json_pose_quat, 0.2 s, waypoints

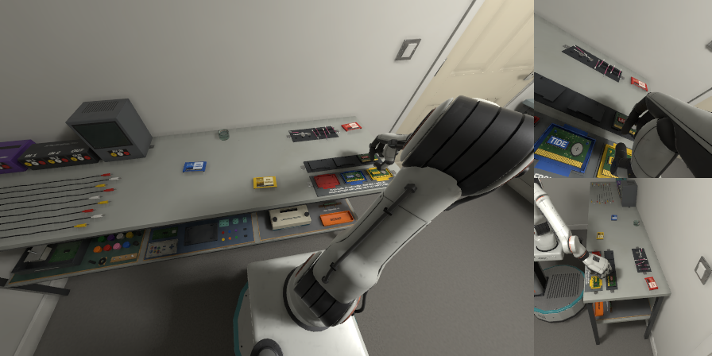R 489 -421 47, -2 6 -100, 99 -17 -3, 9, tips 24 44 155, 26 87 157, 9 63 93, -14 58 83, -31 59 75. Base. Camera 16 142 636, 62 -10 -78, -16 -99 0
{"arm": {"position": [0.489, -0.421, 0.047], "rotation": [0.032, -0.763, -0.645, -0.012], "gripper": 0.009, "thumb": [0.024, 0.044, 0.155], "index": [0.026, 0.087, 0.157], "middle": [0.009, 0.063, 0.093], "ring": [-0.014, 0.058, 0.083], "little": [-0.031, 0.059, 0.075]}, "base": [0.000, 0.000, 0.000]}

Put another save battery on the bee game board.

{"arm": {"position": [0.546, -0.374, 0.059], "rotation": [0.097, -0.843, -0.529, 0.030], "gripper": 0.014, "thumb": [0.024, 0.043, 0.155], "index": [0.025, 0.091, 0.157], "middle": [0.009, 0.063, 0.104], "ring": [-0.014, 0.058, 0.091], "little": [-0.031, 0.057, 0.081]}, "base": [0.000, 0.000, -0.001]}
